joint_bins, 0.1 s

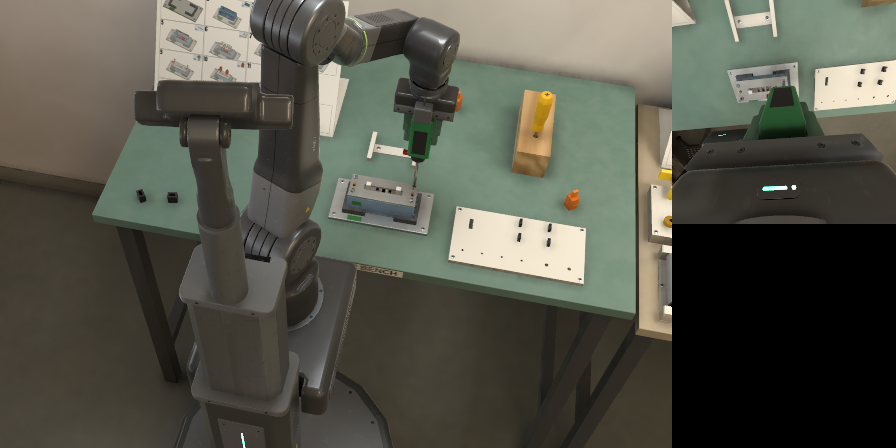R joints 24 17 103 0 61 -23, 366 -207 223, 0 0 -100, -2 -100 0, 42. Torso joints 509. Base. Camera -758 -253 1432, 59 11 -80, 20 -98 2

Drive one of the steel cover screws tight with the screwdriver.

128 128 129 128 127 128 74 128 128 128 128
